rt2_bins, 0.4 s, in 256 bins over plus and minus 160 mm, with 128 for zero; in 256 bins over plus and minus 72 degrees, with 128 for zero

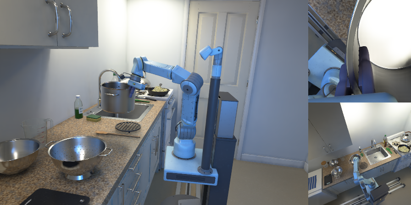R 414 144 283, 29 23 -93, 84 -52 13, 6. Base. Camera 153 1334 558, 9 -96 -25, -99 -11 4

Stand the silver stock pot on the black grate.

0 128 128 128 128 128 128 255 123 84 122
